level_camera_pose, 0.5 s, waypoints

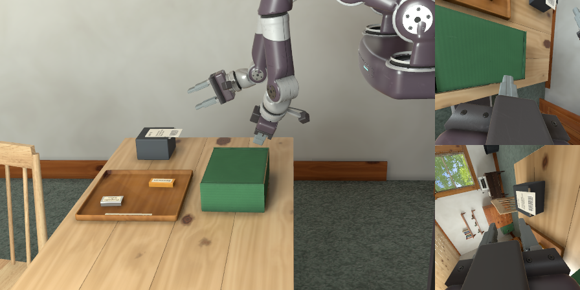R -98 539 1807, -92 38 11, 38 92 -5, 48. L 89 576 1502, -24 80 54, 29 -47 83, 0. Base. Camera 1520, -2 36 93, 100 5 0
R476635702408538511538592495048 L522644625476580554529453583000 B500500500

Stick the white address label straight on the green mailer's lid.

R475635701 L527628581467582546529462588000
